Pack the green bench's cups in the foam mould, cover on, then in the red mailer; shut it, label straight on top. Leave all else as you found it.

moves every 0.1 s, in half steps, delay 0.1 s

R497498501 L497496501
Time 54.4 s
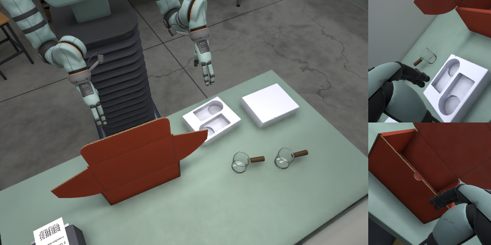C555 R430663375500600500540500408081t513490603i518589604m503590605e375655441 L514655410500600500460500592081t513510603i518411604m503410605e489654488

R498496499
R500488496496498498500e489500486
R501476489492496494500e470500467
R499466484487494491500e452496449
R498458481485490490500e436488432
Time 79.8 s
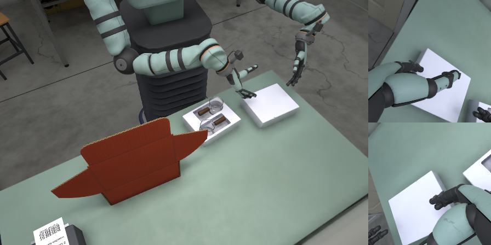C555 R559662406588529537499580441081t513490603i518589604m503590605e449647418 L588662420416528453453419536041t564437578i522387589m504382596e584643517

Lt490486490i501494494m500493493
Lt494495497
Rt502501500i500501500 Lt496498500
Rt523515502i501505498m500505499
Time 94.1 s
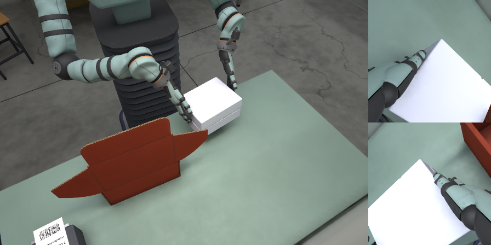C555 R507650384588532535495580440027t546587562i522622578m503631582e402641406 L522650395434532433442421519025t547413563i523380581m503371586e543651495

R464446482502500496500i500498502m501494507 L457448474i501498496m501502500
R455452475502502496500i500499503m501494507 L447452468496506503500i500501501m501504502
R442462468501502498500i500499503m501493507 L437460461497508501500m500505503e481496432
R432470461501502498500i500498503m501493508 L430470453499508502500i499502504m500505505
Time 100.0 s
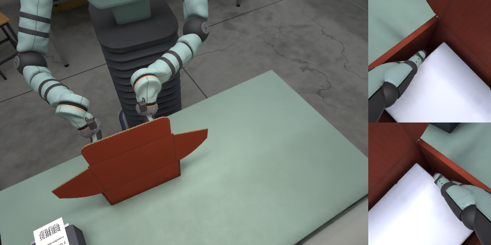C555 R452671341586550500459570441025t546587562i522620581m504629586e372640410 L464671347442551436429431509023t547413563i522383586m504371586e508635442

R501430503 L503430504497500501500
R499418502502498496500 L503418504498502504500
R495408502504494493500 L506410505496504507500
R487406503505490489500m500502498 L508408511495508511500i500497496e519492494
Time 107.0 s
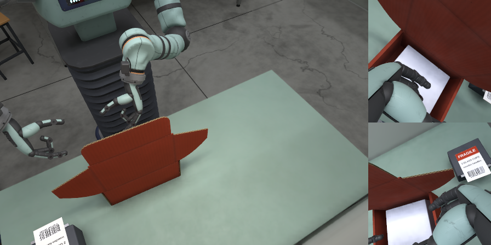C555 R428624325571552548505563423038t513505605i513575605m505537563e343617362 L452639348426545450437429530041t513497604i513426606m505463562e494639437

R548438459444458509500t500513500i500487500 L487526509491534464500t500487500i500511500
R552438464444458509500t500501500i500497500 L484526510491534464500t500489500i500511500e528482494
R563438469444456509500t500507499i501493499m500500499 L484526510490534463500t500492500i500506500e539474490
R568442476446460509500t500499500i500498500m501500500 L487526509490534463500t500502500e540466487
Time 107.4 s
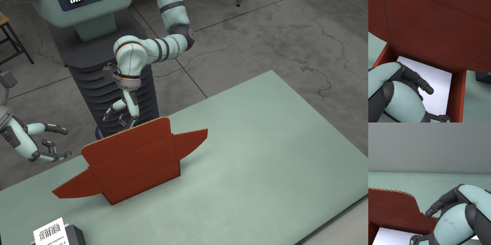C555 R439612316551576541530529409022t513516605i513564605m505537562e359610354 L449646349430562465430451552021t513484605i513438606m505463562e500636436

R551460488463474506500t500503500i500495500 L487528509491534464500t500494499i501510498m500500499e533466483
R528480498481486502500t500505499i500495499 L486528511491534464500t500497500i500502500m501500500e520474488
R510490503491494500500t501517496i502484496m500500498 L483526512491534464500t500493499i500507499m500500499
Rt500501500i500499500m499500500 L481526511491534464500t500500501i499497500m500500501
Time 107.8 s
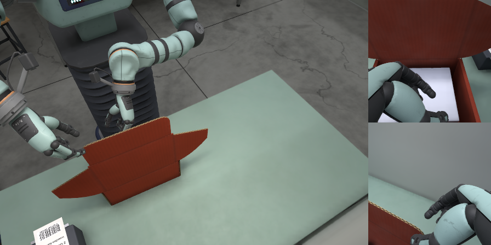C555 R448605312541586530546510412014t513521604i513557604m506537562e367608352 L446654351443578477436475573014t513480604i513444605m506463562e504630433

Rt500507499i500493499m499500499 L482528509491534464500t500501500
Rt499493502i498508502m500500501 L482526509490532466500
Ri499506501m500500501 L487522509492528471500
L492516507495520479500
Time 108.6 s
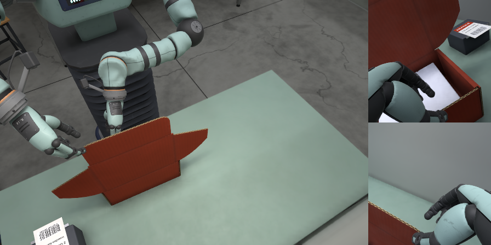C555 R447605312541586530546509412014t512521605i513559605m505537562e367608352 L442663353466593484459500591015t513480604i512442605m505463563e504628431

R508510506t500504500i500498500 L501510503t500497500i500501500
R515524510t500506500i500496500 L501524503t500495500i500504500
R519530512498500499500t500506500 L501528503
R518528514t500505500i500496500 L501524503t500496500i500504500
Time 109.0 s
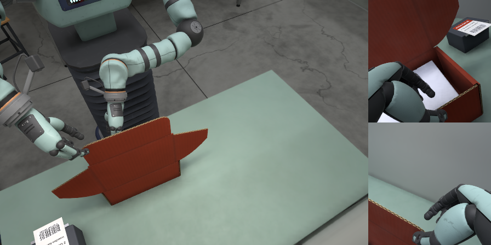C555 R449609313541586530546509411009t512524605i513556605m505537562e367611353 L442666353466593485459500591011t513477604i513444605m505463563e503630432

R512520511t500505500i500496500 L500516504t500496500i500504500
R508510506t500505500i500496500 L500508504
Rt500505500i500496500 L501502503t500496500i501504500
Rt500505500i500496500 Lt500496500i501504500
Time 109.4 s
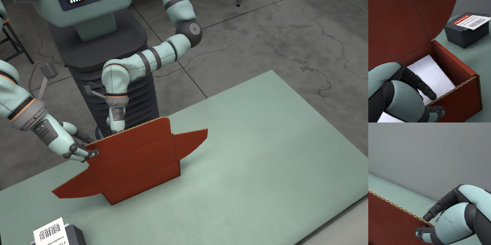C555 R452613314541586529546508411002t512530605i513552605m505537562e368613354 L442670354466593484459500591005t513473604i513448605m505463563e503631433

Rt500505500i500495500 Lt500496500i501504500
Rt500505500i500495500 Lt500496500i500504500
Ri500495500 Lt500496500i500504500
Rt501506498i501495498 Lt500496500i500504500
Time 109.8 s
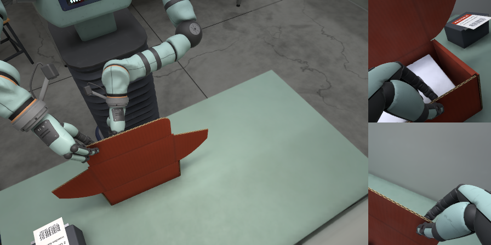C555 R452613314541586529546508411000t512534605i513548606m505537562e368613354 L442670353466593484458500591000t513468604i514453605m505463563e503631433

Rt502516493i503486493m500500498 Lt500501500i501504500
Rt503525487i505478488m500500497 L502498501t500495498i501504498
Rt503526486i505476487 Lt501485494i502514494m500500497
Rm500500497 Lt503475488i504521488
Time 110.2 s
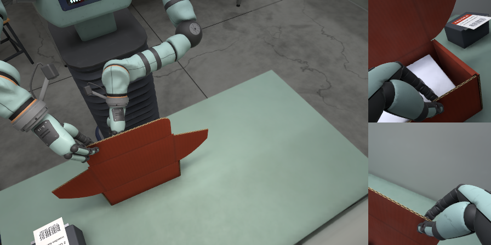C555 R452614314541586529546508411000t513537604i514546605m505537560e368613354 L442670353466593484458500591000t513468604i514456605m505463563e503631433

Ri505476487 Lt503474487i505522488
Rm500500497 Li505522487m500500497
R498498508494500495500
R494500517482498486500 Lm500500497
R489506526467494477500m500500498e471570539 Lm500500497
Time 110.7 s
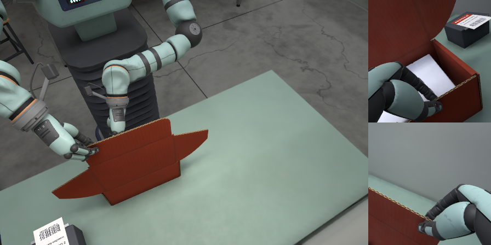C555 R452614315544586526546503411000t513537604i514546605m505537557e366617356 L442670353466593484458500591000t513466604i514457604m505463558e503631433

R486514531454492467500 Le503494495
R485522535447490462500
R485530535446488461500t502523488m500500498 Lm500500498
R487538529445488463500
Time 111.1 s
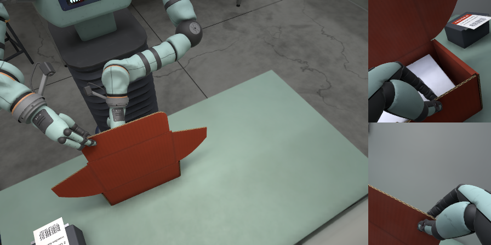C555 R449615321564577501547461421000t515539603i513548605m505537555e357637372 L442670353466593484458500591000t513465604i514456605m505463555e503630432

R491544527446486466500
R494548520452486471500t500520489m500501499 Li505523487m500499498
R500546509461488480500
R506540505467488485500
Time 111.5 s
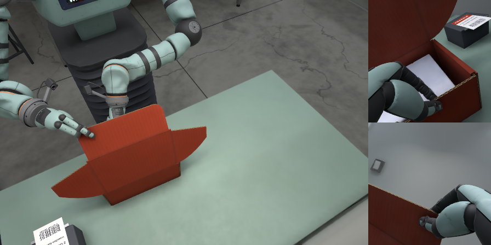C555 R446620326582555482539424448000t516542602i513551606m505538553e346644384 L442670354466593484458500591000t513465604i514456605m505462553e503630432

R508530506470490485500e416394428
R500534504463490484500t503522487e429354401
R491540504454484481500
R494540508445478481500
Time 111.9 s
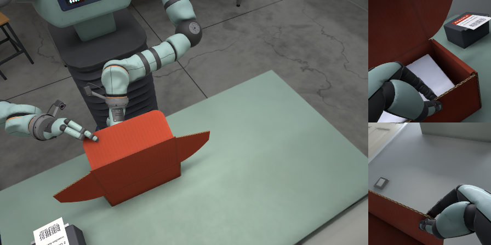C555 R446627326589537475531408474000t514540603i513550606m505538553e334622369 L442670353466593484458500591000t513465604i514456605m505462553e503630432

R498542508439478483500
R500544504438478484500i505474487
R501542498437480486500
R505540496435484487500
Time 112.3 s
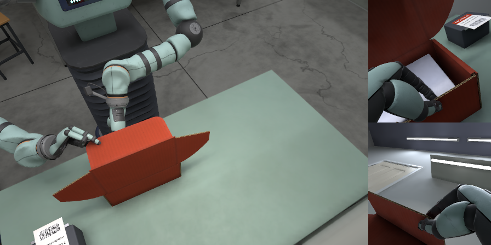C555 R445635327597513478518404522000t514540603i513549606m505538553e345624365 L442670353466593484458500591000t513465604i514456605m505462552e503630432

R506538492435486487500
R507534490442488491500
R506526492454492493500t503524486i505474488 L501496503
R505516496471496496500
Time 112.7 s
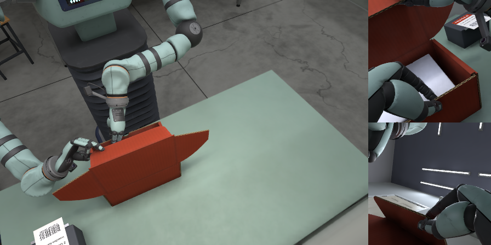C555 R446641325599494486505422563000t515539603i513549606m505538553e362626362 L442670353466593484458500591000t513465604i514456605m505462552e503630432

hold
hold
hold
R501490507517502506500t502518491i503481492
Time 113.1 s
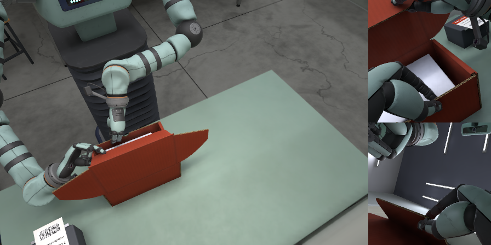C555 R447643324599491487503428569000t515539603i513550606m505538553e364626362 L442670353466593484458500591000t513465604i514456605m505462552e503630432

R499476511537506512500t501505498i501494498 Lt503482492i504518491
R496464516557510516500t499500500i498501500e412486509 Lt501494498i501506498
R495454518571514518500t496500499i494502500 Lt500501500i500499500
R495450513575516520500t498499499i498502500 Lt500501500i500499500
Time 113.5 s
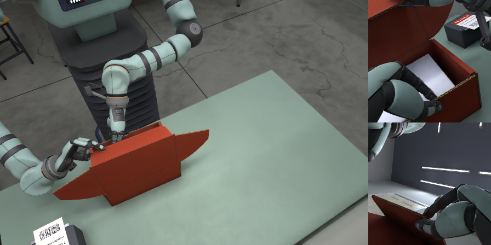C555 R446638326598504481512410542000t516537604i515550606m505538553e347624364 L442670353466593484458500591000t513466604i514455605m505462552e503630432

R497448510575518520500t500498500i499503500 Lt500501500i500499500
R497448505572522521500t500491500i499506499m500500502 Lt500502500i500498500
R496450503567524523500t499485501i499511499m500499503 Lt500506500i499495500m500500501
R495458504553518520500i499508499m500499506 Lt500511500i499487499m500500502
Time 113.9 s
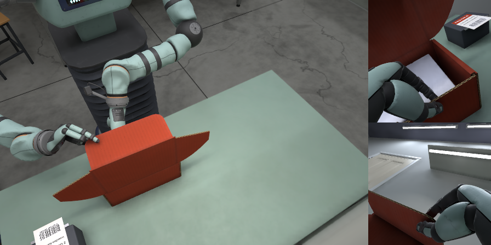C555 R445628327592531476529405486002t515532604i513555606m505538554e333621369 L442670353466593484458500591000t513468604i514453605m505462552e503630432

R495466509536510514500t499491500i500503500m500500504 Lt500510500i499490500m500501506
R494468508528506512500t499496500i500498500m500500505 Lm500501507
R485470503528508512500t499498500m500500504 L501492503
R468472493534512517500m500500502 L503470504t500502500m500499503
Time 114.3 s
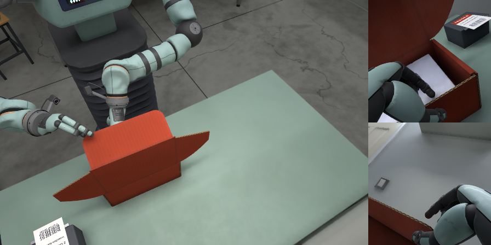C555 R443621328586548481537417458015t513521604i513560605m505537560e339641384 L442670353466593485458500591014t513478604i513442605m505463559e503630432

R460476482542512524500m500500501 L510448503m500500502
R458494463549512527500m500500501 L536436505498500504500
R462516442556510531500 L566436507499500506500e561468517
R466532429560508533500e489426429 L589438510499502511500m500500501e577462530
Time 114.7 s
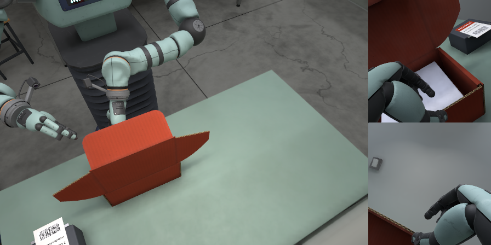C555 R434619322575566494544443431015t513521604i513559605m505537562e339636378 L447659354464592484458500591015t513480604i513442605m505463561e511626433

R467540423561508534500e502422429 L605438511498502513500e582460542
R466544422563508534500e517422430 L611438511498502513500
R466540429558506532500e533428436 L611438511499502511500
R477522457537504521500 L607440510497502510500
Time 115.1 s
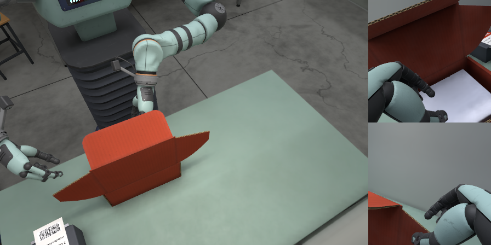C555 R426630306557578526548493413015t513520604i513559605m505537562e342619363 L470646355456588483460497592015t513480604i513442605m506463562e528616444

R489504486 L605442506496502512500
R497498501501502503500 L606448500498502513500
L604454490498502513500
R501496503499500502500 L600468470496502512500
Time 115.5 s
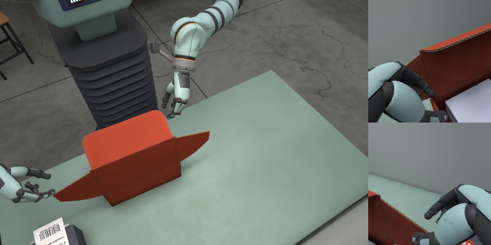C555 R424632302552578534547506412015t513520604i513559605m505537562e343617362 L493634355448584483462495592015t513480604i513442605m506463562e538608452

L592482452497502510500
L572496447498502508500
L551502452499500506500
L524502474498500504500
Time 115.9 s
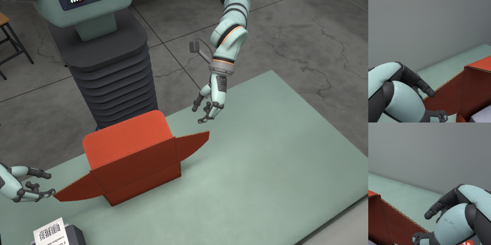C555 R424632302552579534547507412015t513520604i513559605m505537562e343617361 L511631345441579483464493593015t513480604i513442605m506463562e536605447

L505500496
L498498504
R500496504 L498498504
R504500502t500503500i500498500 L498500499502500501500t500498500i500502500
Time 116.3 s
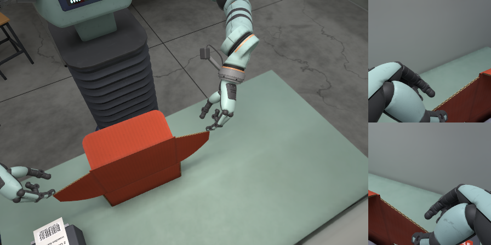C555 R424632302552579533547506412015t513520604i513559605m505537562e343617361 L513632343440578482464494593015t513480604i513442605m506463562e535606446

R516510495504498502500t500505500i500496500 L495512488505502503500t500496500i500504500
R527522491507496504500i500496500 L489524478507502504500i500504500
R531532500505498503500t500504500i500495500 L479534480t500497500i500505500
R530534511t500504500i500495500 L472536488t500497500i500505500
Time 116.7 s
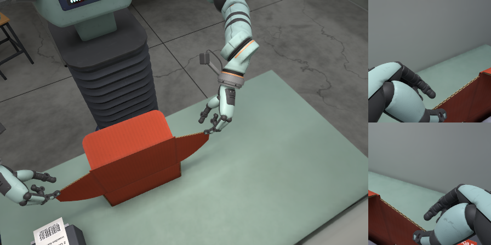C555 R428636301550578537548510413009t513525604i513556605m505537562e349618360 L511636339439578486465489593010t513477604i513445605m506463562e531607441

R521526515t500504500i501495500 L478526495501500498500t500497500i500505500
R512514513t500504500i501495500 L487514500t500497500i501505500
R505504507t500504500i501495500 L492504503t500497500i501505500
Rt500504500i500495500 L496500503t500497500i501505500
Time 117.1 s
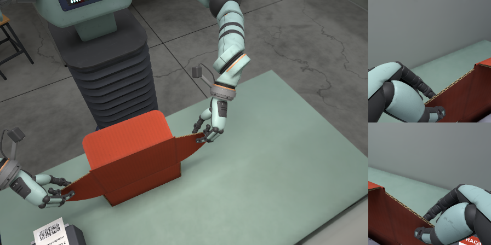C555 R432641303550578537548510413002t513529604i514550605m505537562e350620361 L507641338439578486465489593004t513473604i513451605m506463562e530609440

Rt500504500i500495500 Lt500497500i501505500
Rt499504500i500495500 Lt500497500i501505499
Rt500501500 Lt500497500i500504499
Rt500507497i501493497m500500499 Lt500496500i499500500
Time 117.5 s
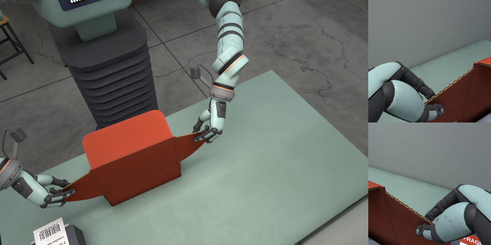C555 R432641302550578537548510413000t513532605i514545606m505537562e350620361 L507642338439578486465489593000t513470604i514456605m506463562e529609440

Rt501513494i502488494m500500497 Lt500496499i500504499
R497498510500510500500t502517493i503485493 L495498509500490500500t501491497i502511496m500500498
R493498519500522500500i503486493m500500497 L491498518500478500500t501486494i503517492m500500497
R489498530499532502500t502515494m500500497 L483500529501466498500
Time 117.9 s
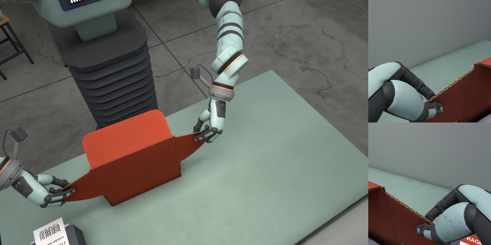C555 R432642303552578534543511410000t513534604i514544605m505537560e347621362 L506642338440578483460489591000t513468604i514457605m506463561e531610442

R489500539501542503500 L476500535501454498500t502485494i503516493m500500497
R493500541504548502500m500500497 L472500533502450501500
R498500539504550500500e492526521 L470500528502448505500m500500497
R505502538505550498500 L467502521504448506500
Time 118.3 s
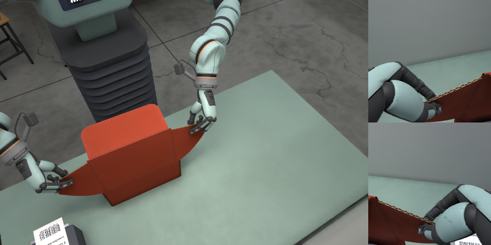C555 R430642310559579517512512401000t510535603i514545605m505537556e341625367 L503642345449579465432488572000t511467603i514458605m506463558e533612448

R510502539508552497500t506513495m500500498 L462502517503450508500
R515502541507552495500 L459504515501450507500m500500498
R518506540505550494500 L457506514499448506500
R520510539504550493500t503513495m500501498 L456508511496448507500e432562470
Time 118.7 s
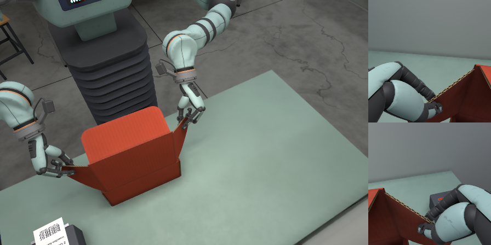C555 R431642317564577496474516405000t513534604i514545605m506537554e346632371 L496642348462576448410484541000t513468604i514457605m506463555e527619444

R523510539502552492500e573560533 L456510507495450506500m500499498e407582475
R528512537501552489500e595574555 L458512503492450507500e388584477
R530512533499550488500e610576574 L457512501489450508500e368580482
R526510529500542491500e601558574 L461512498492456507500e364566489
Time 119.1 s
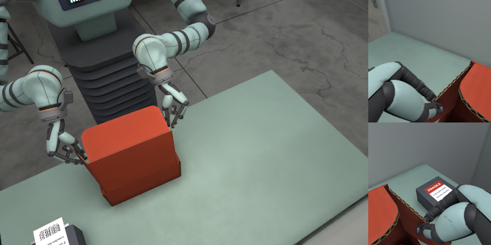C555 R435644324564571471441520422000t514534604i514545605m506538553e364646382 L488644349482571432402480505000t514468604i514457605m506462553e504637440

R522508523502532492500e581536561 L469510500495466506500e382544494
R515506514501518494500e549518536 L480508499498482504500e429522498
R510506507501506498500e518506514 L489506499499494502500
L495504497
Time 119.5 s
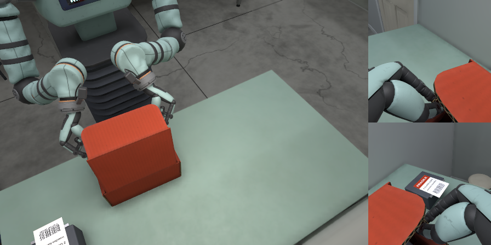C555 R438645328560568457427524435000t514533604i514545605m506538553e375651390 L484645349495568427404476485000t514469604i514457606m506462553e487643439

hold
hold
hold
R502510510496496500500 L492510507497506496500
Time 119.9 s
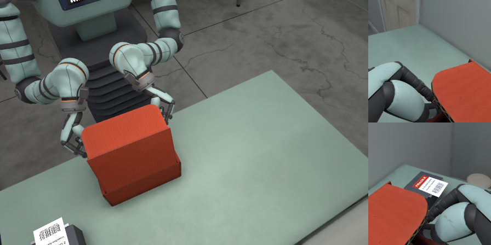C555 R438645328559568457427523436000t514533604i514545605m506538553e375651390 L484645349495568426404476484000t514469604i514457606m506462553e487643439

R498520517488492501500e464510513 L488520514494508490500t500485494
R494528524479486501500e444514526 L485530521488512483500e526520538
R493538528470484501500t501515494e430514532 L483538525483516476500e529522549
R491540527465484502500e426508534 L485542526481518470500e533520550
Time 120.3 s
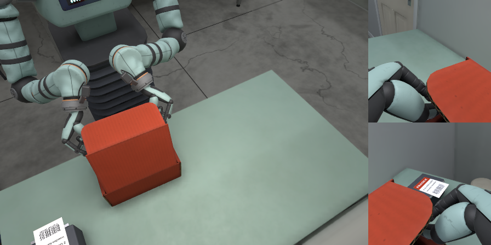C555 R436649331562562452431514429000t514533604i514545605m506538553e364654396 L482649353499562422401486491000t514469604i514457605m506462553e492647447

R491542522463484506500e431504534 L488544523482518469500e529516549
R489542517462484505500e439502536 L494544521482516469500e518516549
R491542513462486505500e450502537 L495544518481512468500e505520547
R495538511469490504500e468504533 L495538513482510473500e494520542
